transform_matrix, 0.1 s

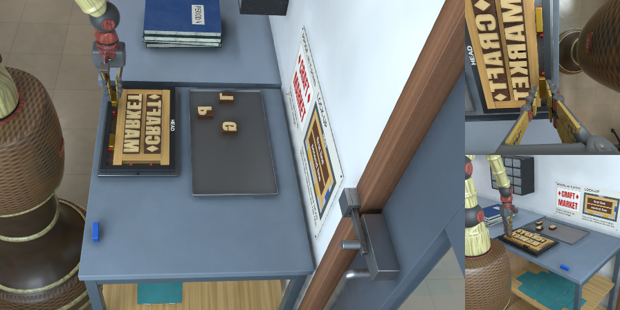R 361 118 83, 0 -1 -100, -100 -2 0, 15. Base. Camera 573 -1047 1197, 10 63 -77, 99 -5 9
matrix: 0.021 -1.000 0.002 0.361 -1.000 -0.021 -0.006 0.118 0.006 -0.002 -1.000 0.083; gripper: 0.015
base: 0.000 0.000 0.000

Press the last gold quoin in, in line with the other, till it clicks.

matrix: 0.022 -1.000 0.002 0.362 -1.000 -0.022 -0.006 0.117 0.006 -0.002 -1.000 0.083; gripper: 0.007
